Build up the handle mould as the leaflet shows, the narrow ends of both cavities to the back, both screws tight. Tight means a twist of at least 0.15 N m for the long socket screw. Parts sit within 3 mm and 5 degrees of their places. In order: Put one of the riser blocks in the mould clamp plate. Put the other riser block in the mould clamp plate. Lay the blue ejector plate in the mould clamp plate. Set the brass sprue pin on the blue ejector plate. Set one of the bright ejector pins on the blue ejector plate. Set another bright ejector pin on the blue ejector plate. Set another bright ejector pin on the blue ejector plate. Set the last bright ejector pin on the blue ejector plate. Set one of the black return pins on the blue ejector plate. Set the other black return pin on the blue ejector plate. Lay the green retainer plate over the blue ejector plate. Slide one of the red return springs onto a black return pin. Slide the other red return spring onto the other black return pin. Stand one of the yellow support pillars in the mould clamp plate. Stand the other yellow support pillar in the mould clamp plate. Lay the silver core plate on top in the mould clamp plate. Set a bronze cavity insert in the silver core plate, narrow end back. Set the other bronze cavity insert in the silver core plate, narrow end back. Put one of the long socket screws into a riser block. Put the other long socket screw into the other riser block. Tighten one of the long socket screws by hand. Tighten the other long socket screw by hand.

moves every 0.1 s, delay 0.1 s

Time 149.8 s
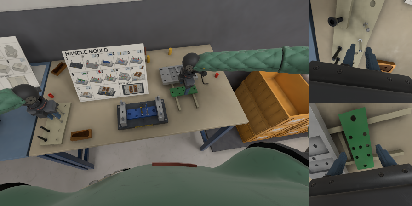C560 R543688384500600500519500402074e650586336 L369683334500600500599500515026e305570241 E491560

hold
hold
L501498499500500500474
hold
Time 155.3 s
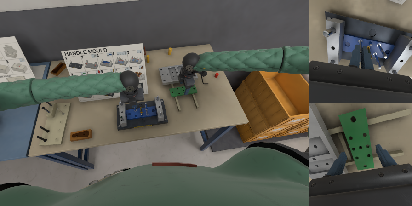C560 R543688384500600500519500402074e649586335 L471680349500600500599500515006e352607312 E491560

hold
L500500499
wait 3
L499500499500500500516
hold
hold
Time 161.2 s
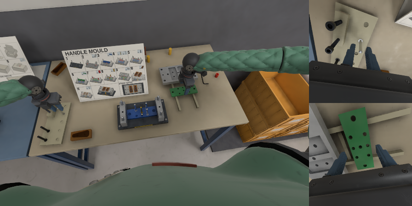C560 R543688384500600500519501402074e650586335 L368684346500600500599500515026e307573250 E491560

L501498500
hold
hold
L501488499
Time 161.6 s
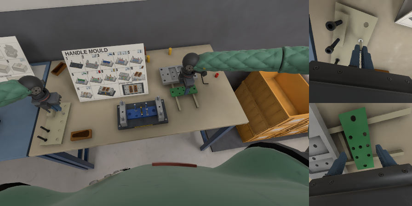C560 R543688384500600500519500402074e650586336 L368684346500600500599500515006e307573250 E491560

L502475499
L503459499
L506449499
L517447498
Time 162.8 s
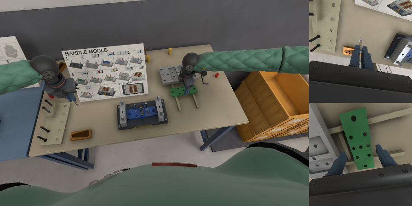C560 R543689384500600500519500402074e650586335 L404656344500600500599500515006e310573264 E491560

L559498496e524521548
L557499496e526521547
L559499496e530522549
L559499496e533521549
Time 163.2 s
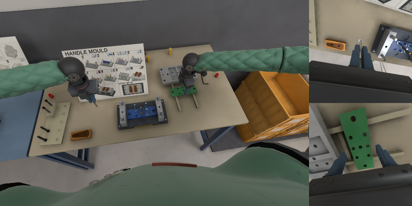C560 R543688384500600500519500402074e650586335 L428656343500600500599500515006e319581282 E491560

L558499496
L559499495
L558502495
L553512496e542524538
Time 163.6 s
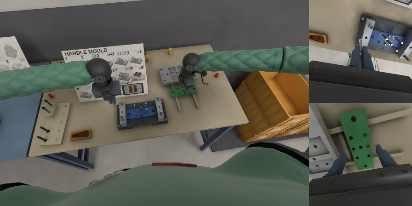C560 R543689384500600500519500402074e650586335 L452656341500600500599500515006e333590301 E491560

L547524496e540525531
L533535497
L517539497
L506533498
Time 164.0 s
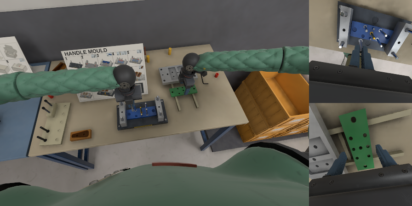C560 R543689384500600500519500402074e649586335 L470663340499600499599501515006e349601313 E491560

L500519498
L499509498
hold
hold
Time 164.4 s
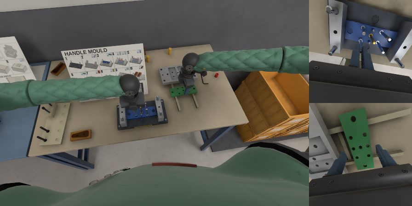C560 R543688384500600500519501402074e650586335 L473676340500600500599500515006e351607312 E491560

hold
hold
hold
L498498499
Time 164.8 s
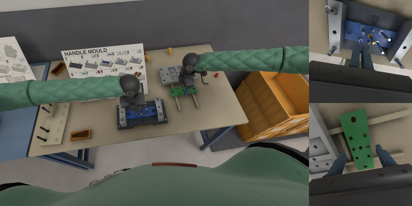C560 R543688384500600500519500402074e649586335 L473676340500600500599500515006e351607312 E491560

L497499499
hold
L499499498
hold
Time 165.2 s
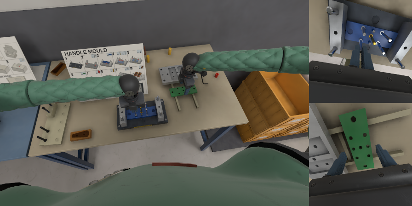C560 R543688384500600500519500402074e649586335 L473676340500600500599500515006e351606311 E491560

hold
L499504499
L499509499
L499510498
L499507499
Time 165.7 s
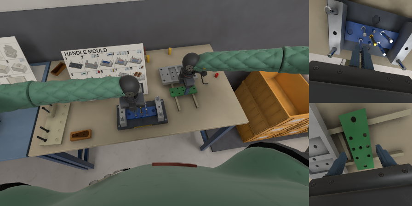C560 R543688384500600500519500402074e649586335 L472678340500600500599500515006e351607311 E491560

L499504499
hold
hold
L500499498500500500516
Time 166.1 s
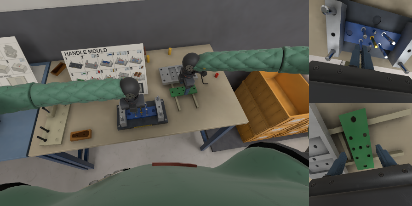C560 R543688384500600500519501402074e649586335 L472680340500600500599500515006e351608311 E491560

Le502497504
hold
hold
L499499499
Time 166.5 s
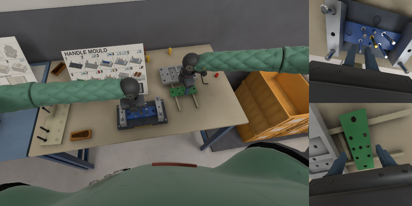C560 R543688384500600500519500402074e649586335 L473680340500600500599500515022e351608311 E491560

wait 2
L499488499
L498477498
L490466496
L479462493
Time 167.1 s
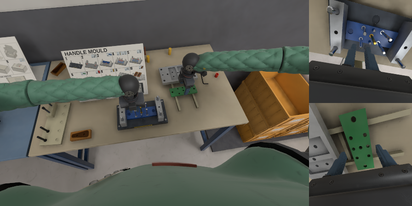C560 R543688384500600500519500402074e649586335 L472674339500600500599500515022e350606311 E491560

L463472489e468475481
L451486486500500500504
L444496483
L444500483
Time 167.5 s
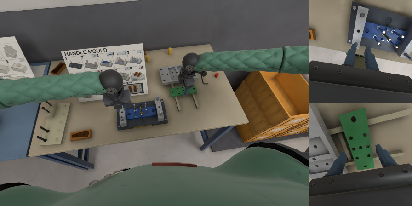C560 R542688384500600500519501402074e649586335 L456664335500600500599500515026e337597303 E491560

L442502483e461478451
L444502484e465475452
L444502484e467475449
L444502483e471475448
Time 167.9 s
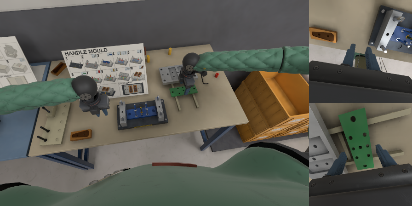C560 R543688384500600500519500402074e650586335 L432666329500600500599500515026e321588282 E491560

L445502483
L443502484
L444502484
L444501484
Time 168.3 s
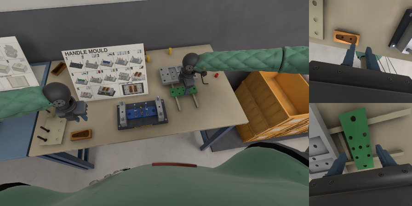C560 R543688384500600500519500402074e650586335 L409667323500600500599500515026e310577259 E491560

L446501484
L445502483
L446501484
L445501484
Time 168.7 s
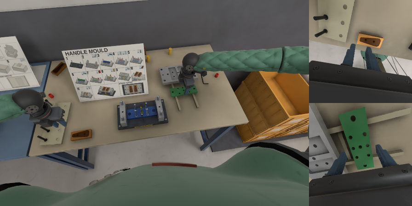C560 R543688385500600500519501402074e650586336 L386668317500600500599500515026e304566236 E491560

L445501484
L448502484
L455508486501500501500
L463514489
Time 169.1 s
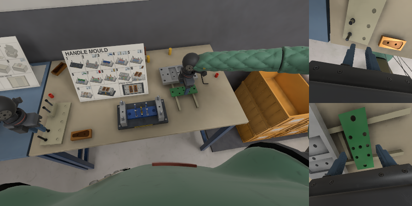C560 R543688385500600501519501402074e650586336 L366669311500600500599500515026e303555218 E491560

L480516494
L491514497
L500508499
hold
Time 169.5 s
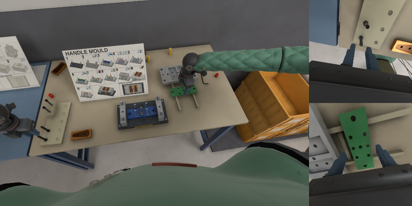C560 R543688385500600500519500402074e650586336 L355676309500600500599500515026e303553214 E491560

hold
hold
hold
hold
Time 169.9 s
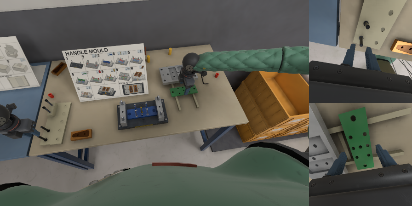C560 R543688385500600500519500402074e650586336 L355677308500600501599500515026e303554214 E491560

L503498500
hold
L503498499
hold
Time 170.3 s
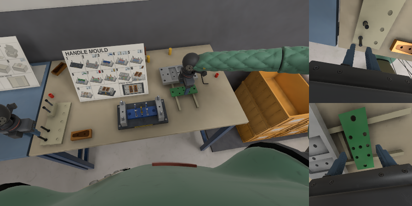C560 R543688385500600500519500402074e650586336 L355677309500600500599500515026e303554215 E491560

hold
L501505499
L500511499
L500517499
